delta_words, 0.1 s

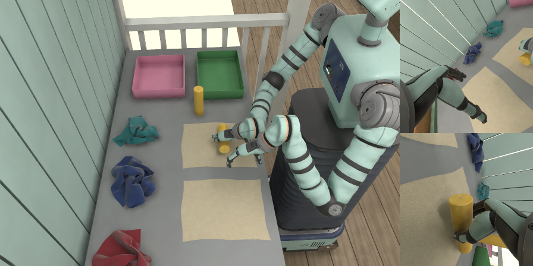R 80 1019 827, -1 86 51, -100 0 -2, 36, tips 13 15 104, 18 64 105, 4 65 105. L 130 851 593, 0 100 0, 100 0 4, 81, tips 13 10 103, 18 -89 104, 3 -90 105. Base. Camera 1067, -1 76 65, 100 2 0

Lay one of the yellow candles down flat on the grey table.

R right 1 down 6 tipaway 4 ccw 1 close 15t500511498i500493499m500494498 L right 0 B500500500
